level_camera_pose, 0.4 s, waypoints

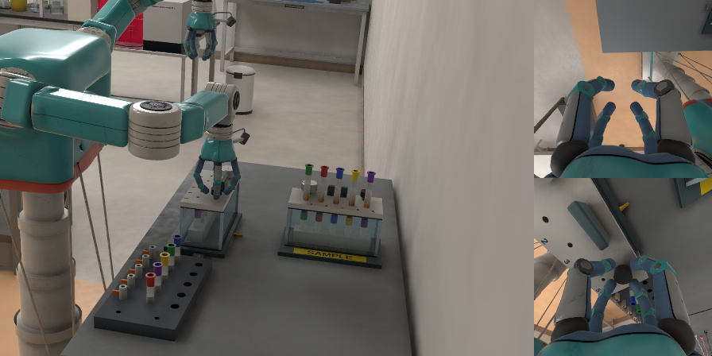R -70 587 1448, 1 100 -1, 9 -1 -100, 32, tips 0 -23 123, 23 0 124, 0 22 123, -23 0 123. L -167 386 1988, -1 100 0, 59 0 -81, 36, tips 0 25 123, 25 0 123, 0 -25 123, -25 0 123. Base. Camera 1555, 3 36 93, 100 -8 0
R482647612501600499509499400032t500500500i500500500m500500500r500500500 L458596747499600500559500419036t500500500i500500500m500500500r500500500 B500500500

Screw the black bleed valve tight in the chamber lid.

R482647612500600499581499441032t500501500i499500500
